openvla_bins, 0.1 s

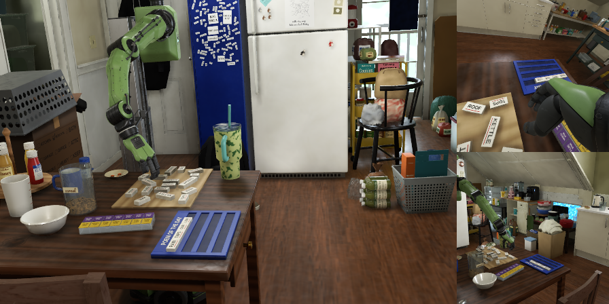R -266 68 1656, 10 82 56, 62 39 -68, 32, tips 15 23 125, 24 70 125, 6 70 126, -10 41 66. Base. Camera 653, -7 -96 -28

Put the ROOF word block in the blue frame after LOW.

143 129 138 127 119 125 85 128 128 128 128 128 128 128 128 128 128 128 128 128 128 128
